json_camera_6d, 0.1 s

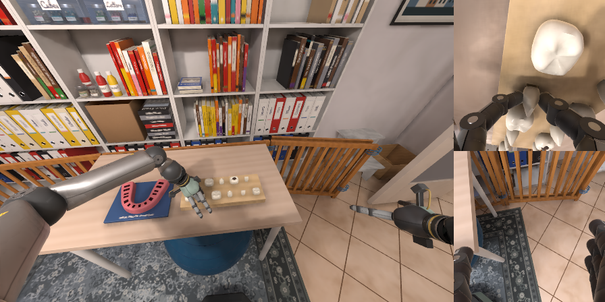R 506 193 509, 9 11 99, 100 1 -9, 126, tips 0 -75 145, 23 74 147, 0 74 147, -23 74 147. L -119 214 736, 39 61 69, -30 -63 72, 15, tips 0 19 145, 23 -95 136, 0 -14 147, -23 -95 136. Base. Camera 1442, 0 -75 -66
{"right": {"position": [0.506, 0.193, 0.509], "rotation": [0.024, -0.994, 0.105, 0.996, 0.014, -0.093], "gripper": 0.126, "thumb": [0.000, -0.075, 0.145], "index": [0.023, 0.074, 0.147], "middle": [0.000, 0.074, 0.147], "ring": [-0.023, 0.074, 0.147]}, "left": {"position": [-0.119, 0.214, 0.736], "rotation": [-0.872, 0.486, 0.057, -0.302, -0.625, 0.720], "gripper": 0.015, "thumb": [0.000, 0.019, 0.145], "index": [0.023, -0.095, 0.136], "middle": [0.000, -0.014, 0.147], "ring": [-0.023, -0.095, 0.136]}, "base": [0.000, 0.000, 0.000]}

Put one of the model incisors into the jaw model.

{"right": {"position": [0.506, 0.193, 0.508], "rotation": [0.023, -0.994, 0.104, 0.996, 0.013, -0.093], "gripper": 0.126, "thumb": [0.000, -0.075, 0.145], "index": [0.023, 0.074, 0.147], "middle": [0.000, 0.074, 0.147], "ring": [-0.023, 0.074, 0.147]}, "left": {"position": [-0.120, 0.191, 0.716], "rotation": [-0.872, 0.487, 0.056, -0.303, -0.625, 0.720], "gripper": 0.000, "thumb": [0.000, 0.015, 0.144], "index": [0.023, -0.094, 0.136], "middle": [0.000, -0.007, 0.145], "ring": [-0.023, -0.094, 0.136]}, "base": [0.000, 0.000, 0.000]}
